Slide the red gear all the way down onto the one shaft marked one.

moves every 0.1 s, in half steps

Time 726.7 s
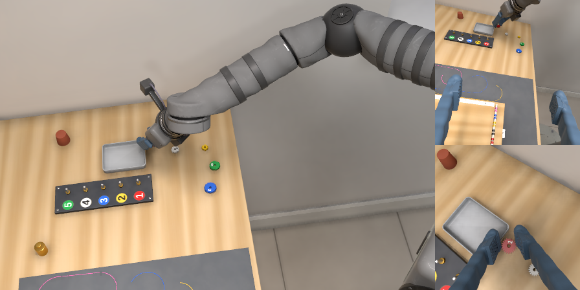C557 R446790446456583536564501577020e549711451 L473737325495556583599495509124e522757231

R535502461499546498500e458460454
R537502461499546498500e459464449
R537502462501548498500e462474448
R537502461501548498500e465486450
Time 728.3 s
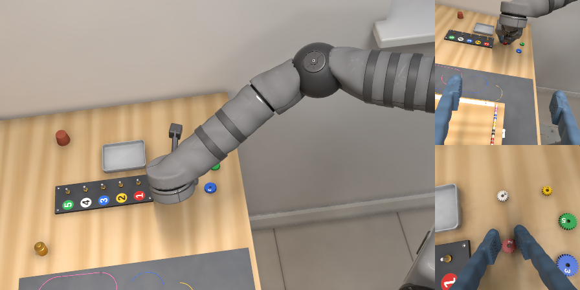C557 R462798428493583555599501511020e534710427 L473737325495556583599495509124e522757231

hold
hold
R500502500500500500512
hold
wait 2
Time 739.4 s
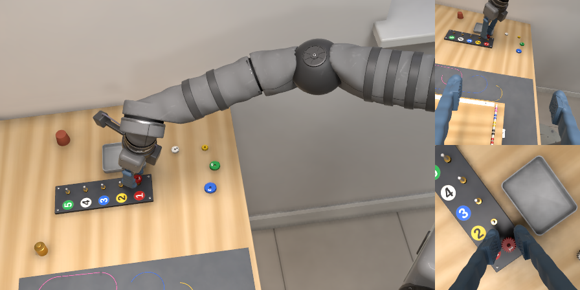C557 R438793423475596509534500594020e534708427 L473737325495556583599495509124e522757231

R500510500
R500514500
R500512500
R500510500
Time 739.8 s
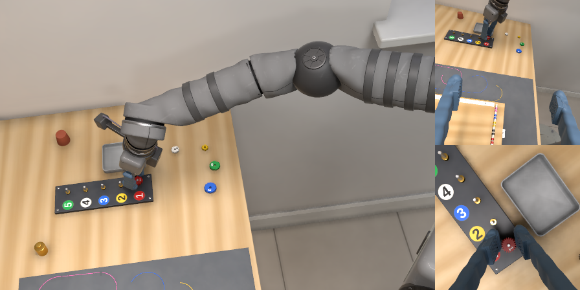C557 R438795423475596509534500594020e534709426 L473737325495556583599495509124e522757231

R500508500
R500508500
R500506500
R500506500
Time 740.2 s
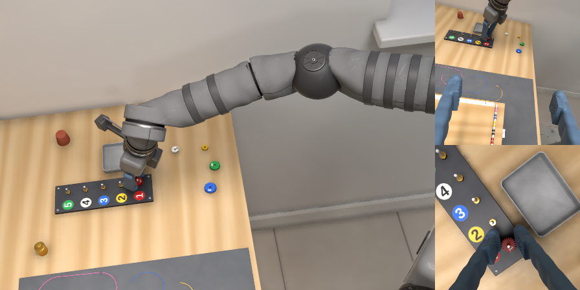C557 R438796423475596509534500594020e534710426 L473737325495556583599495510124e522757231

hold
hold
R500504500498500499512
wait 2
R500504500500500500500
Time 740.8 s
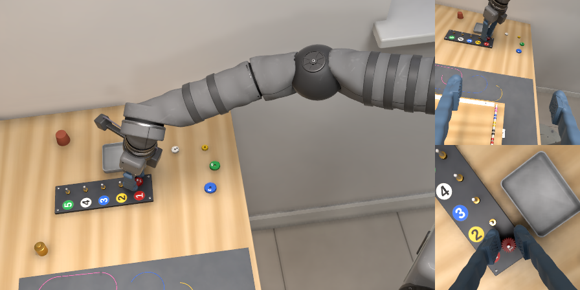C557 R438796423476597508534500594020e534710426 L473737325495556583599495509124e522757231

hold
hold
R498496501
R500486500
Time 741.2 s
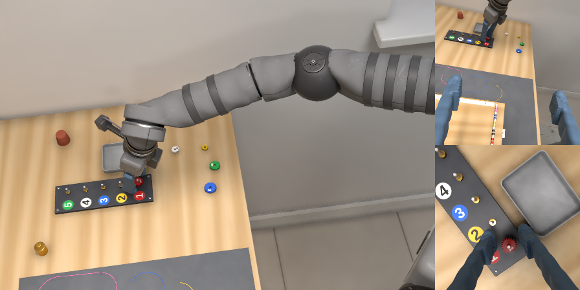C557 R438796423475597509534500594032e534710425 L473737325495556583599495510124e522757231

R502472499
R510452497
R519434495
R530424489
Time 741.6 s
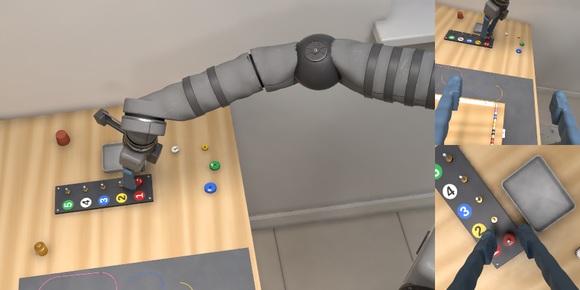C557 R439790422475596509534500594032e535705430 L473737325495556583599495509124e522757231

R540424487
R538436487
R532450489
R521470492
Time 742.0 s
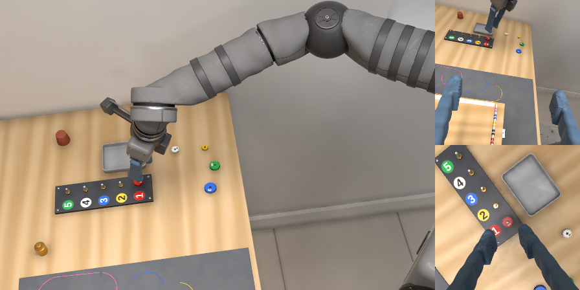C557 R445778420475596509534500594032e539695438 L473737325495556583599495509124e522758231

hold
hold
hold
hold
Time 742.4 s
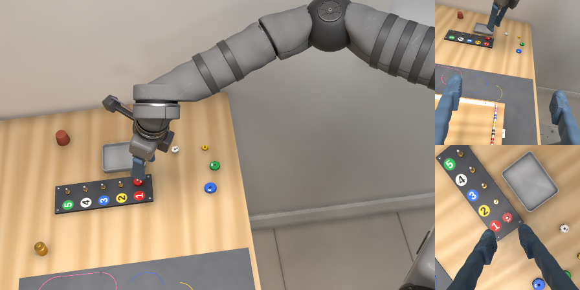C557 R446777420475596509534500594032e539693439 L473737325495556583599495510124e522757231

hold
hold
hold
hold
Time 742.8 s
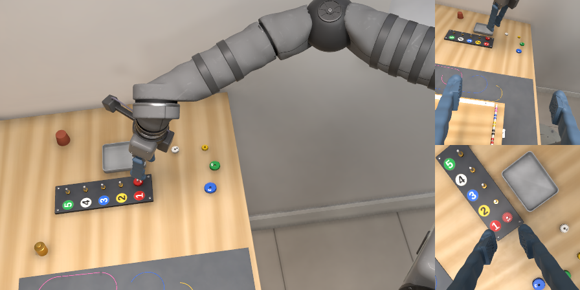C557 R446777420475597509534500594032e539693439 L473737325495556583599495510124e522757231

hold
hold
hold
hold
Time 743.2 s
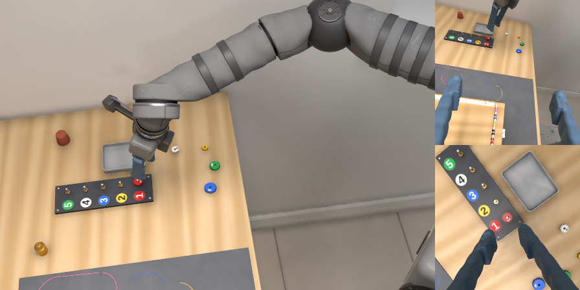C557 R446777420475597509534500594032e539693439 L473737325495556583599495509124e522757231

done
